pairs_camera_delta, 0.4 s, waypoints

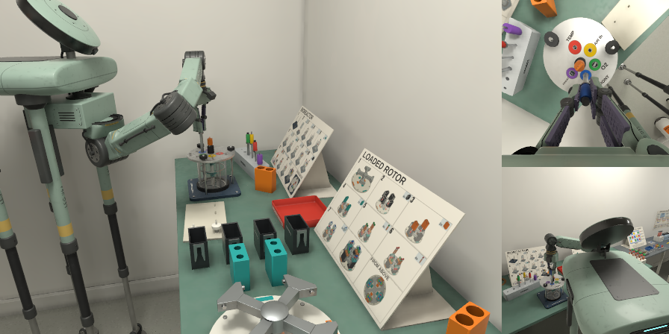R -193 -154 1425, 3 93 36, -63 29 -71, 16. Base. Camera 624, -3 -93 -36

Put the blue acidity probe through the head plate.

position x=+2 y=+59 z=+22 rotation rx=+0.1 ry=+0.0 rz=+0.0 grip=-7 | base forward=+0 left=+0 turn_left=+0.0
